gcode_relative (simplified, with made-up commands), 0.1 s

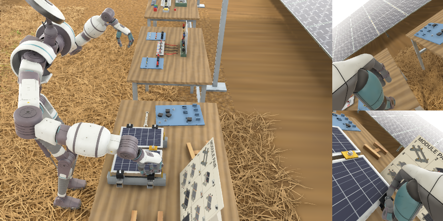R 728 -656 115, -1 0 -100, 92 39 -1, 1, tips 23 42 133, 27 72 135, 9 54 84. L 445 524 290, 0 0 -100, -100 0 0, 40, tips 21 -28 153, 33 -89 155, 9 -88 155. Base. Camera 807 -1739 1232, -1 83 -56, 100 3 2

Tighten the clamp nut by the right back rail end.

T1 G91 G1 X-0.4 Y-0.3 Z0.0 A-0.1 B-0.2 C-6.5 S0.0
T1 M100 (middle) 0.0 0.1 -2.6
T2 G91 G1 X0.0 Y0.0 Z0.0 A0.0 B0.0 C0.0 S39.7
